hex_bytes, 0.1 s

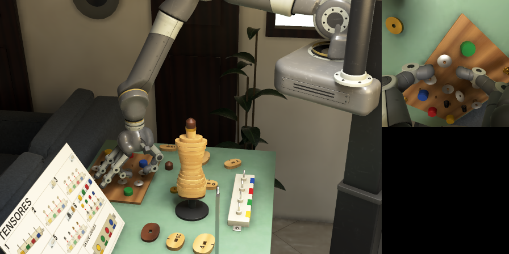R -183 927 1489, 0 100 0, -91 0 -41, 36, tips 0 -31 157, 30 125 157, 0 28 160, -30 125 157. Base. Camera 981, -1 45 89, 100 1 0

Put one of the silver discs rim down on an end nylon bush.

7F580186880280F7FCC34800800800800800800800800800800800800800800800
